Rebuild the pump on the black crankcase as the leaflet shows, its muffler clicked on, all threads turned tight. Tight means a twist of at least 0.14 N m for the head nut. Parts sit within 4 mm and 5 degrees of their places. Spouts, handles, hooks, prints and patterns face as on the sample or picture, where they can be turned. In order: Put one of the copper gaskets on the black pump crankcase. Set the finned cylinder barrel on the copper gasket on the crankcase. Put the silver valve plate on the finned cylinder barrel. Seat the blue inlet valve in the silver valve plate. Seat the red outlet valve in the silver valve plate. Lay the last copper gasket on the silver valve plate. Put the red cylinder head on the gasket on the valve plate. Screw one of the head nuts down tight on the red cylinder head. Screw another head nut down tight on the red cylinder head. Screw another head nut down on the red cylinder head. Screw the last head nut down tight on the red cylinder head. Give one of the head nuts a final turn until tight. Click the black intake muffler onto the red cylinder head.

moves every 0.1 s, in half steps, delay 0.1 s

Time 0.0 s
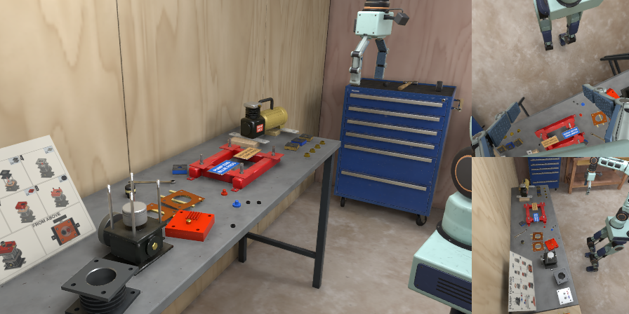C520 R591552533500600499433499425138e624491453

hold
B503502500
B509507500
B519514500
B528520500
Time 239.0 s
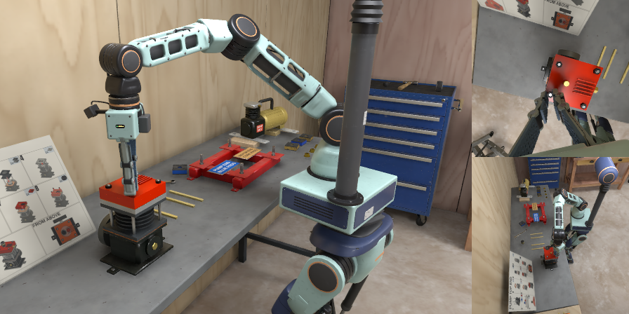C520 R443602464501600500499500600012e502524529

hold
hold
hold
hold
R499500499499536501500
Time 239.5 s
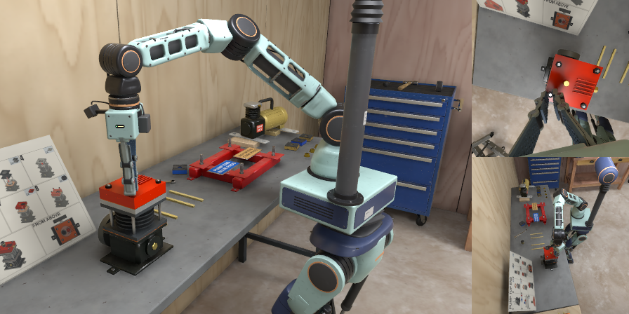C520 R443602464501600500499500600012e502524529

R499500499499574501500
R499500499500596500500
R500500500500606500500
R500500500500612500500
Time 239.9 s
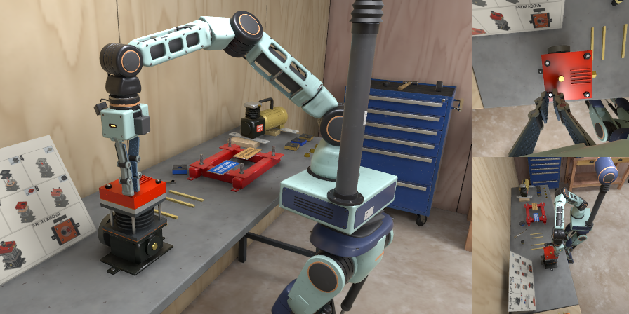C520 R443602464501600500542500591012e504521526

R500500500500612500500
R500500500500612500500
R500500500500614500500
R500500500500612500500e511490485
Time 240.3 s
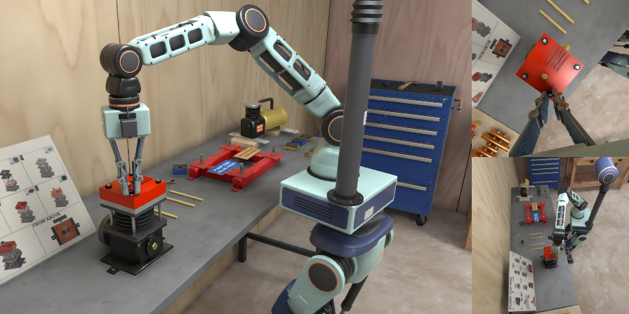C520 R443603464501600500596499529012e508518522

R501500501500612500500
R501500501500614500500
R501500501500610500500
R501500501500612500500
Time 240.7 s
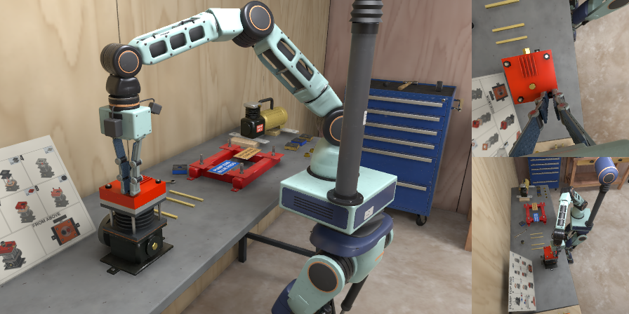C520 R443603464501600500586499449012e511515518

R503500500500610500500
R503500500500610500500
R503500500499612499500
R503500500499614499500
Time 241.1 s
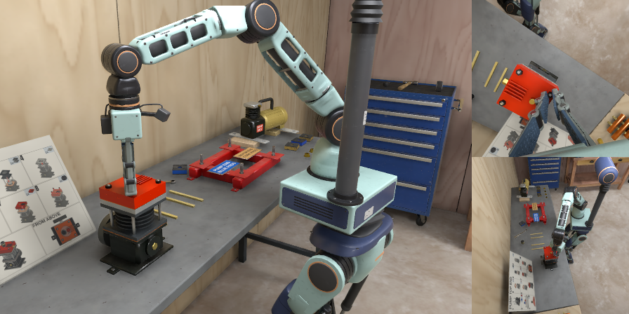C520 R443603464500600500520500402012e514513513

R503500500499614499500
R503498500501610499500
R501498499501610499500
R501498499500612500500
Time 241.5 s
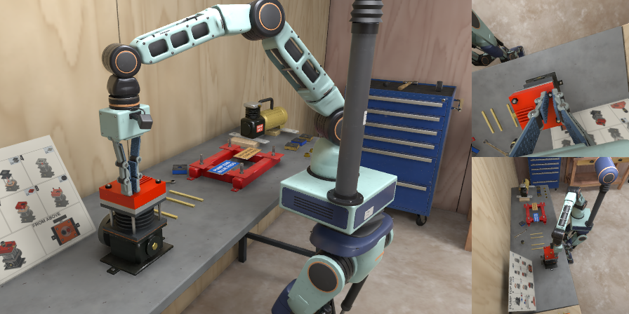C520 R443603464501600500440500420012e516512509

R501498499500612500500
R501498499500612500500
R501498499500610500500
R501498499500602500500
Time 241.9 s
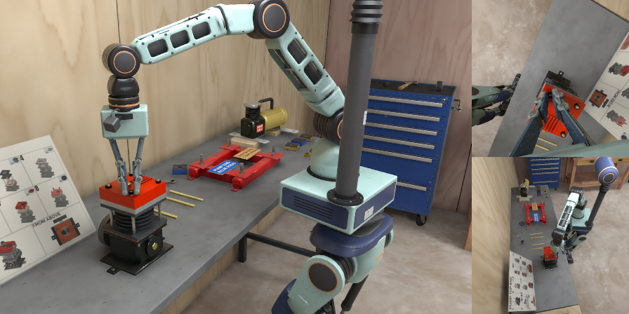C520 R443603464501600500400501500012e519511503

R501498499500586500500
R501498499500550500500
R501498499500516500511
hold
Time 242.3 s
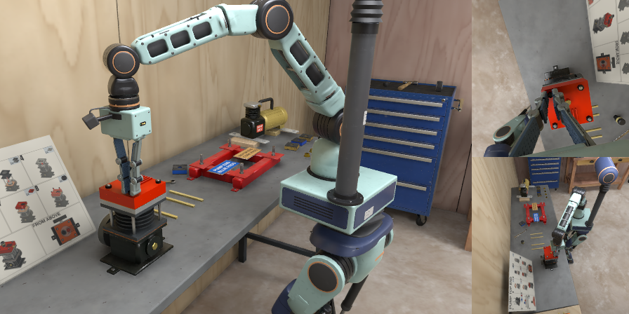C520 R443603464501600500413501549012e520511501

R500500500500490500500
R499502501500460500500
R499502501500430500500
R500500500500406500500
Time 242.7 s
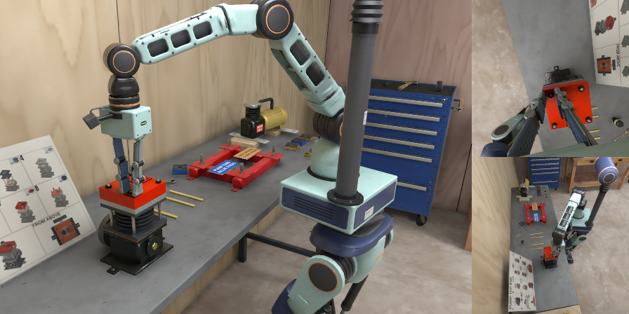C520 R443603464501600500408501538023e520511501

R500500500500394500500
R500500500500388500500
R500500500500388500500
R500500500500388500500
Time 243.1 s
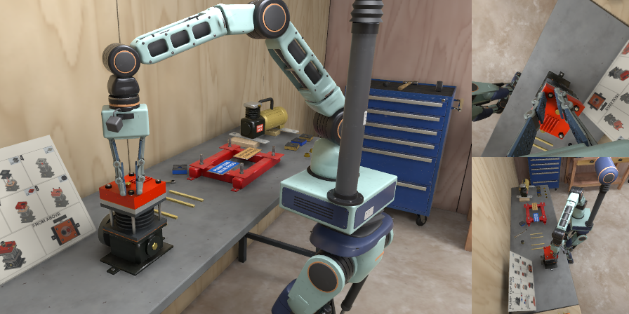C520 R443603464501600500411501455023e517512506

R500502500500388500500e487504528
R500502500500386500500
R500500503500388500500
R500500500500388500500
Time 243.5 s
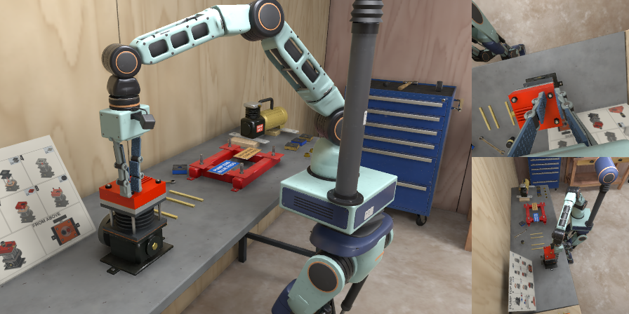C520 R443603464501600500463500407023e515512510

R500500500500386500500
R500500500500388500500
R500500500500388500500
R500500500500388500500
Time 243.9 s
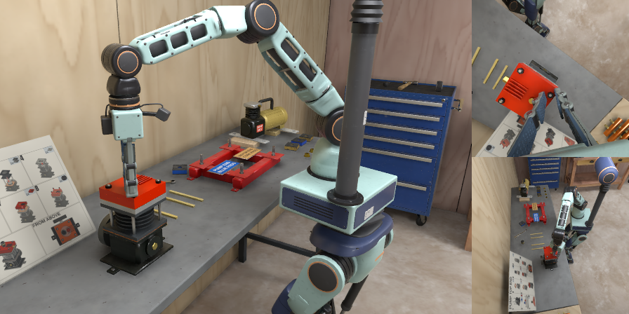C520 R443603464501600500545499411023e513514515

R500500500500388500500
R500500500500390500500
R500500500500388500500
R500500500500386500500
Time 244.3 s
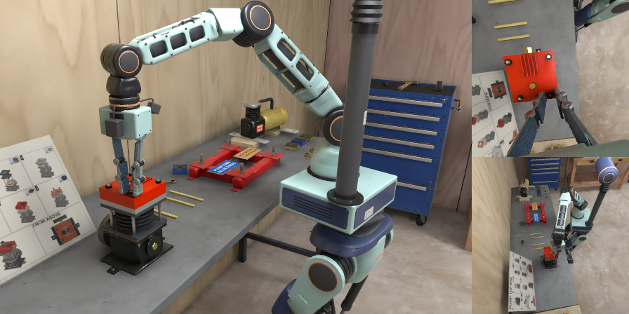C520 R443603464501600499596499473023e510516519

R500502500500388500500e482518525
R500500500501388501500
R500500500500390500500
R501500499500386500500
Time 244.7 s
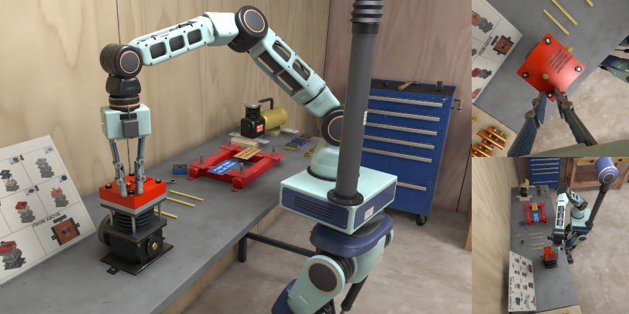C520 R443603464501600500578500562023e506520525

R500502500500390500500
R500500500500400500500
R500500500500416500500
R500500500500450500500
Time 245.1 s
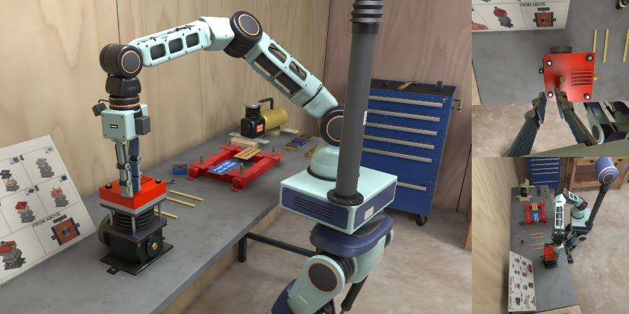C520 R443603464501600500519500598023e503522528

R500502500500482500477
R499500499500500500500
R500500500500504500500
R500500500500504500500
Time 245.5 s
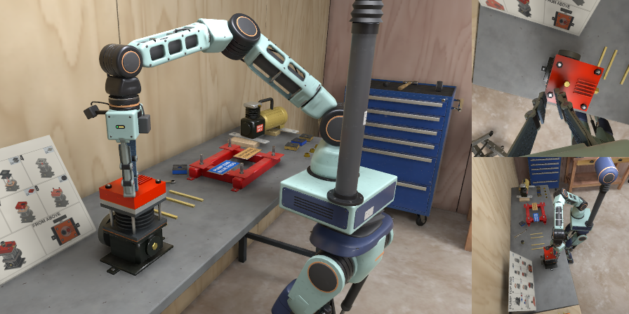C520 R443603464501600500498500600017e503524528

R501500499
hold
hold
hold
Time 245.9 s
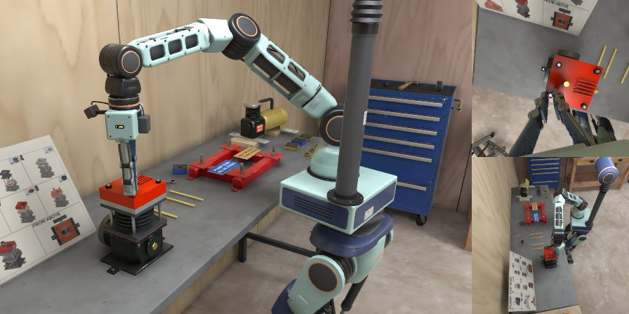C520 R443603464501600500499500600012e503523528

hold
R501500499500534500500e501498499
R501500499500572500500
R501500499500596500500
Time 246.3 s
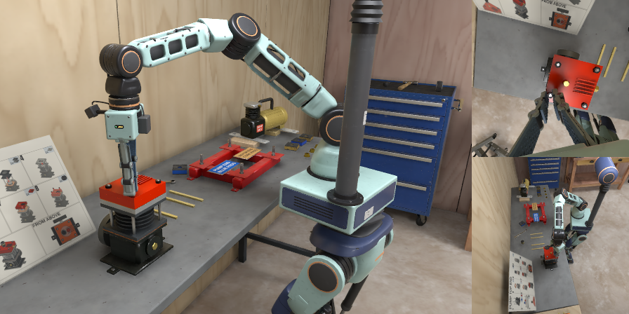C520 R443603464501600500509500600012e503523528

R501500499500606500500
R501500499500612500500
R501500499500612500500
R501500499500612500500
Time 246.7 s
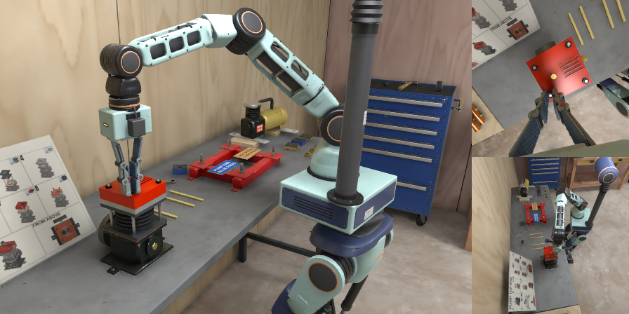C520 R443603464501600500576500566012e506519524

R501500499500610500500
R501500499499614499500
R501500499499612499500
R501500499500610500500
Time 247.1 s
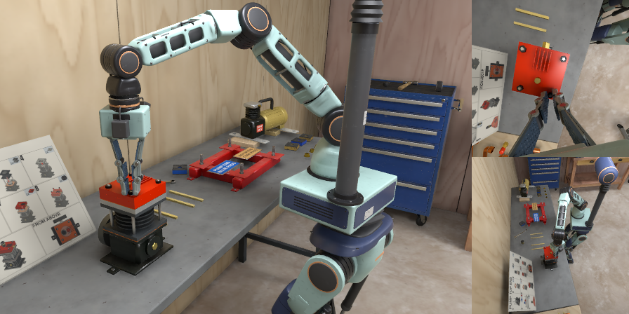C520 R443603464501600500599499488012e509516520

R501500499500612500500
R501500499500614500500
R501500499500614500500e509494483
R501500499500612500500
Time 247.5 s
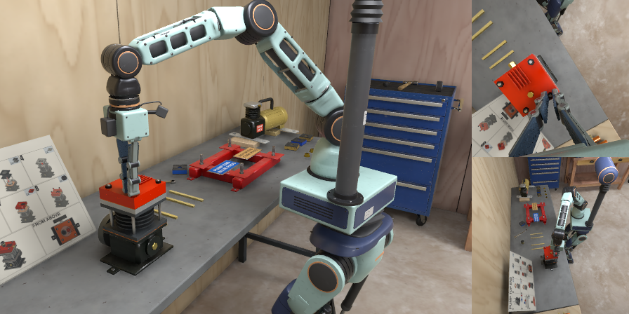C520 R443603464501600500558499418012e513514515

R501500499500614500500
R501500499500612500500
R500500500499610499500
R500500500499612499500
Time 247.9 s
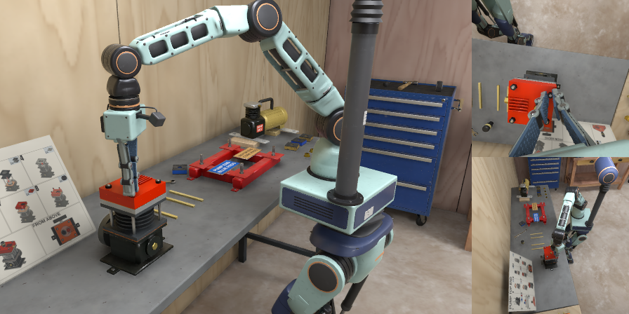C520 R443603464501600500478500402012e515513511

R501500499500612500500
R501500499500614500500
R501500499500612500500
R501500499500612500500
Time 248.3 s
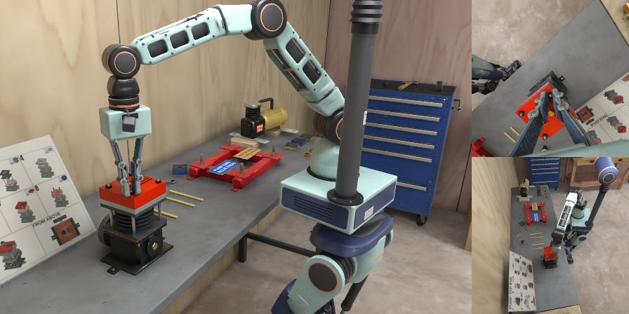C520 R443603464501600499413501451012e517512507

R501500499500610500500
R501500499500600500500
R501500499500586500500
R501498499500552500500
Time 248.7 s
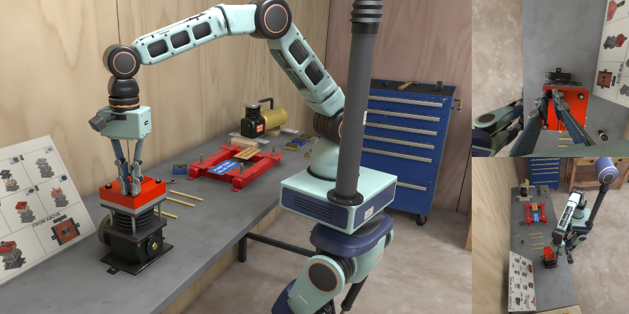C520 R443603464501600499404501528012e519511502

R501498499500518500511
R501498499500500500500
R500500500500488500500
R498502504500460500500
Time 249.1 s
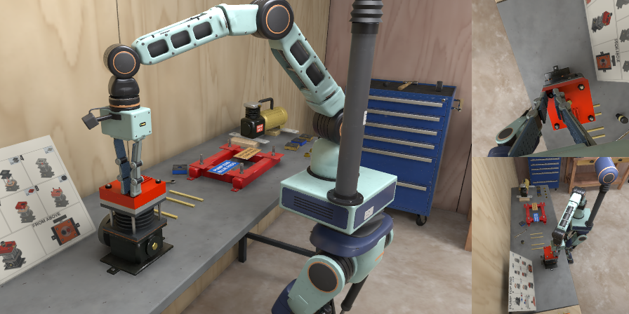C520 R443603464501600499413501549021e520511501

R500502503500430500500
R500500500500408500500
R500498500500394500500
R500500500500388500500
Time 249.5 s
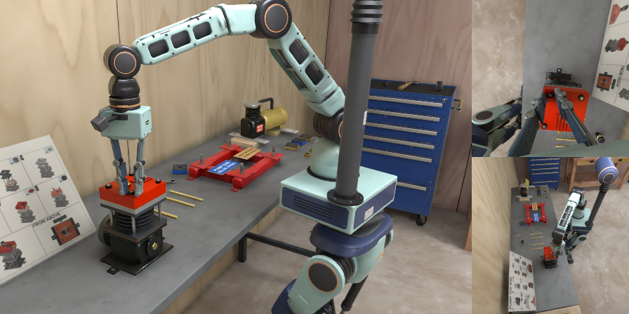C520 R443603464501600499400501506023e519511503

R500500500500386500500
R500500500500386500500
R500500500500388500500
R500500500500390500500
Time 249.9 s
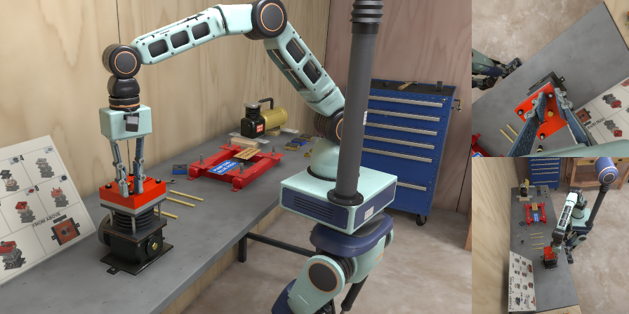C520 R443603464501600500430500429023e517512508

R500500500500388500500
R500500500500390500500e486506526
R500502500500388500500
R499502501500386500500
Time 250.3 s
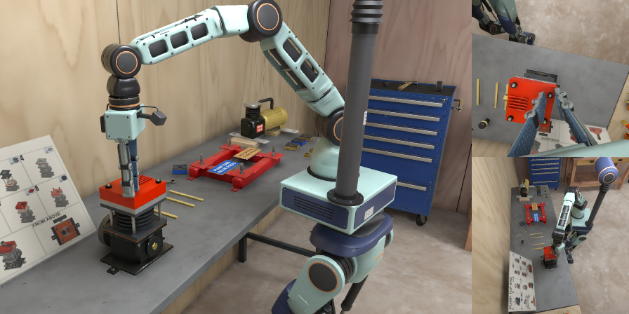C520 R443603464501600500504500400023e514513512

R500500500500386500500
R500500500500390500500
R500500500500390500500
R500500500500388500500
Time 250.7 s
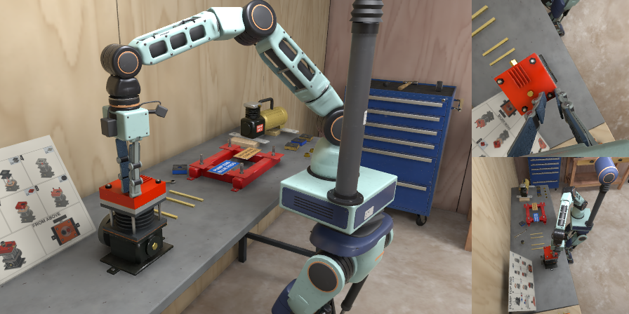C520 R443603464501600500577499436023e511515517

R500500500500388500500
R500502500500388500500
R500500500500388500500
R500500500500388500500e483518526
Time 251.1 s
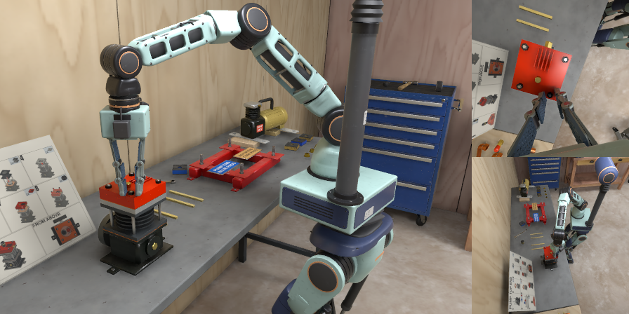C520 R443603464501600500599499515023e508517521

R500500500500390500500
R500500500500388500500
R500500500500390500500
R500502500500400500500
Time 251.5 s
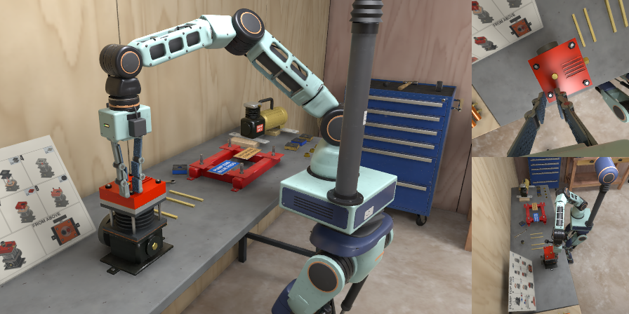C520 R443603464501600500546500589023e504522527

R500502500500416500500
R500500500500450500500
R500500500500482500477
R500500500500500500500
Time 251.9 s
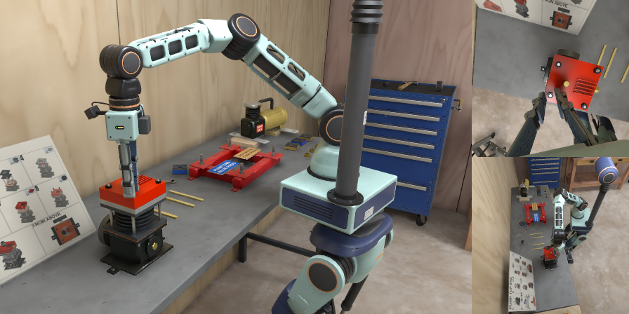C520 R443603464501600500498500600023e502524529

R500500500500504500500
hold
hold
hold
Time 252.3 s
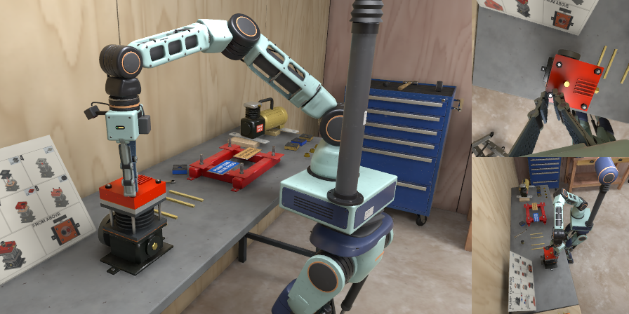C520 R443603464501600500499500600012e502524529

hold
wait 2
R499498499
hold
hold
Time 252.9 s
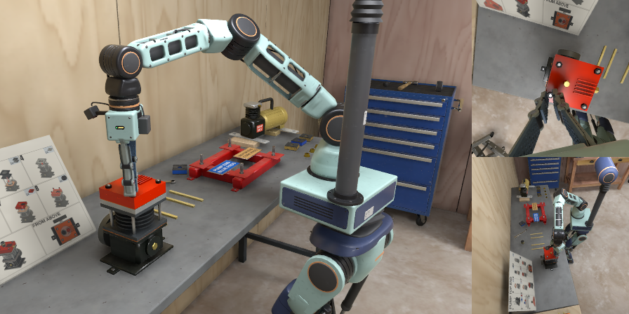C520 R443603464501600500499500600012e502524528

R499498499500534500500
R499498499500570500500
R499498499499592501500
R499498499499600501500e513484488
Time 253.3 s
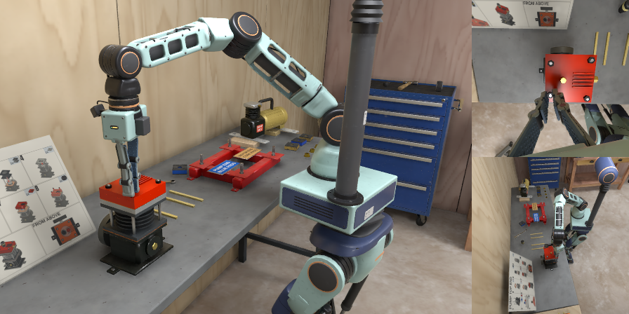C520 R443603464501600500532500595012e503522527

R499498499500604500500
R499498499500606500500
R499498499500608500500
R499496499500606500500
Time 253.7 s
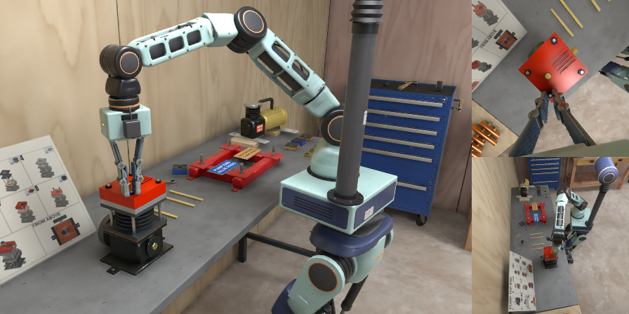C520 R443603464501600499589499545012e506519524

R500496500500606500500
R500496500500606500500
R500496500500606500500
R500496500500604500500
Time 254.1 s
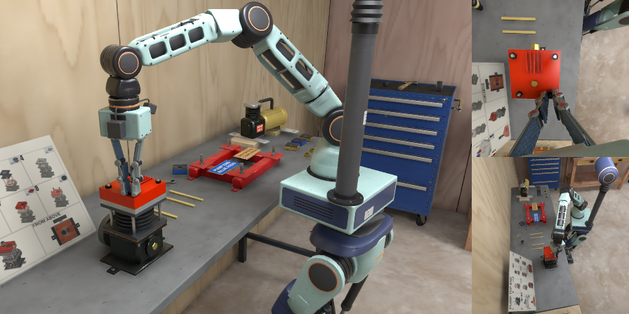C520 R443603464501600499595499468012e510516519

R500496500500606500500
R500496500500606500500
R500496500501604499500
R500496500501606499500
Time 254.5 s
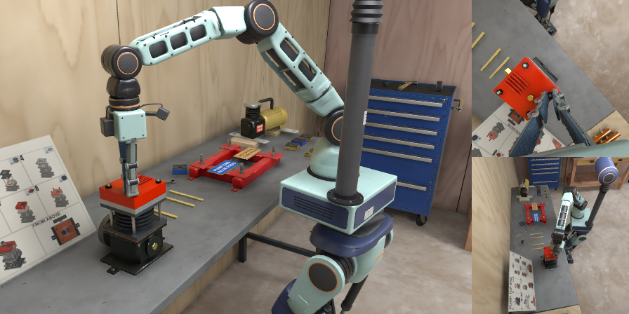C520 R443603464501600500536499407012e513514514

R501496499500608500500e509494486
R501496499500608500500
R501496499500606500500
R501496499500604500500
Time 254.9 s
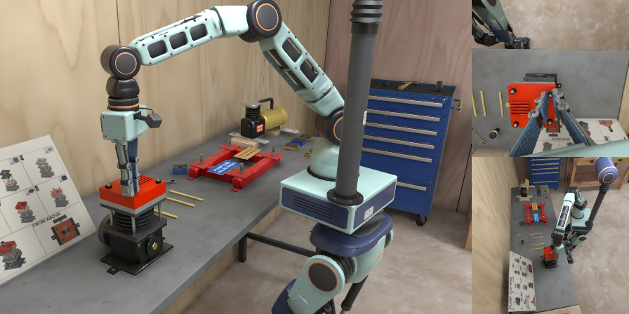C520 R443603464501600500467500405012e514513511

R501496499500608500500
R501496499500608500500
R501496499500604500500
R500494497500602500500
